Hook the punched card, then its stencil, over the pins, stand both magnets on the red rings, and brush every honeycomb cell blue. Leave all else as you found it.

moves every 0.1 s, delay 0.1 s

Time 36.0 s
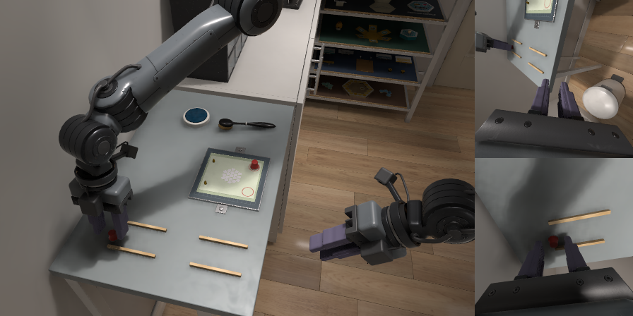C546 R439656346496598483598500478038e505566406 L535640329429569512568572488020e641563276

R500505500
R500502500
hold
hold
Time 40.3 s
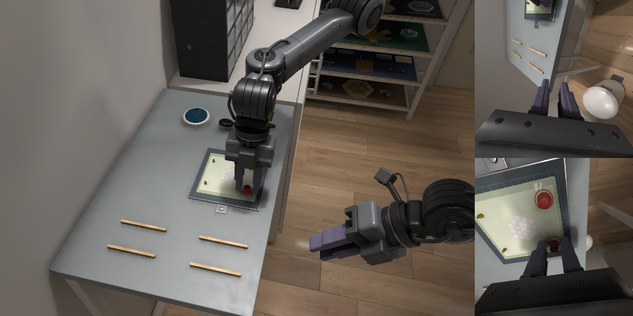C546 R506656375496598483598500479034e566588449 L535640329429569512568572488020e641563276

R500498500
R500490500
R500483501500501500500
R500483508501506500500
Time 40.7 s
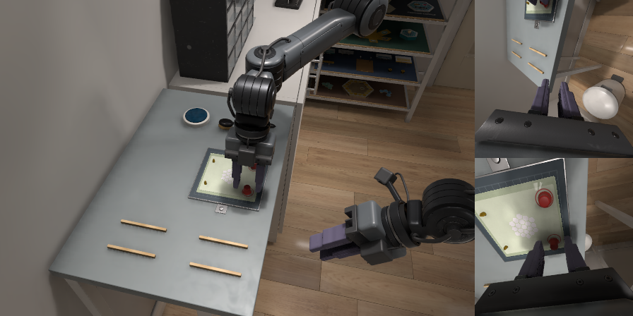C546 R506653375496598483598500479038e567588448 L535640329429569512568572488020e641563276

R499487517501512499500
R498493527501520499500
R498498533501526500500
R498500539501529500500
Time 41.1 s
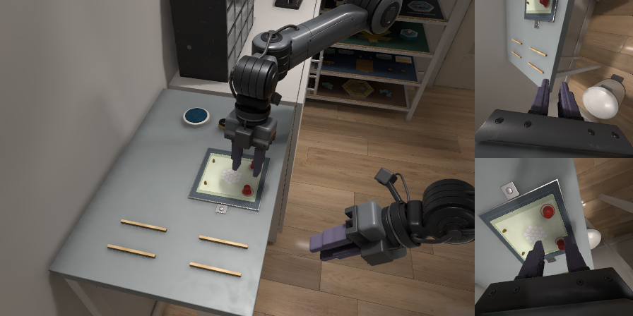C546 R506648383493599485590500457038e574587449 L535640329429569512568572488020e641563276

R497500543501530500500
R497500545501531500500
R497499546500531501500
R498499548500531501500
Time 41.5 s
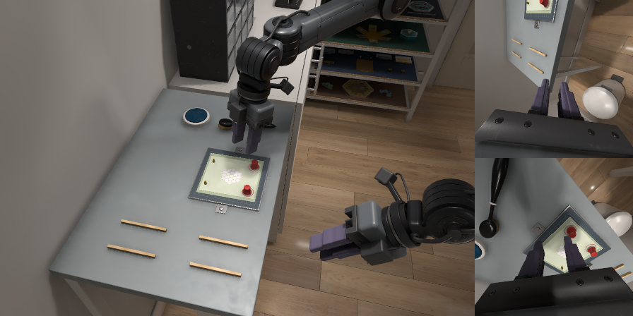C546 R504648403488599491561500420038e583583458 L535640329429569512568572488020e641563276

R498500549500530501500e523489504
R497501544500527502500e520491500
R497503538500524502500e516493497
R499505527499519501500e510496498
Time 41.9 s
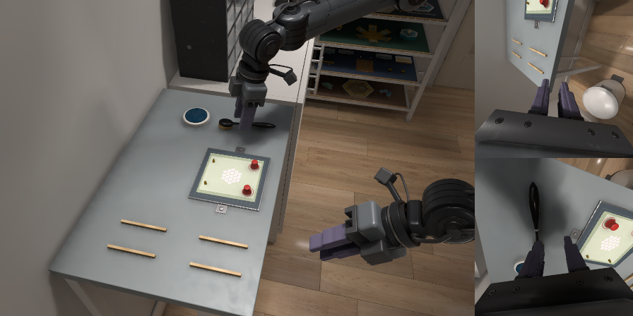C546 R503648423483598497521500402038e593578459 L535640329429569512568572488020e641563276

R499506518500513501500e504498501
R498504510500507501500e501499502
Re500499502
hold
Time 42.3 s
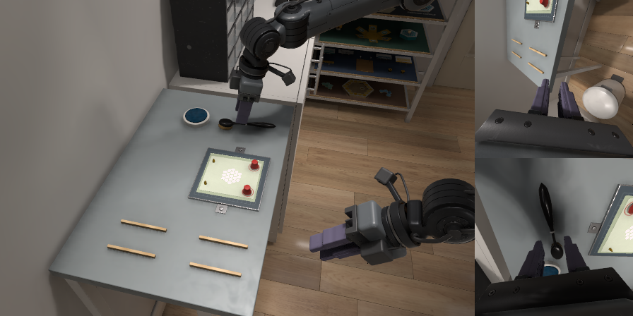C546 R502650430481598499504500400038e596577457 L535640329429569512568572488020e641563276

hold
R500508499501499500490
R500515499
R499517501500499500500
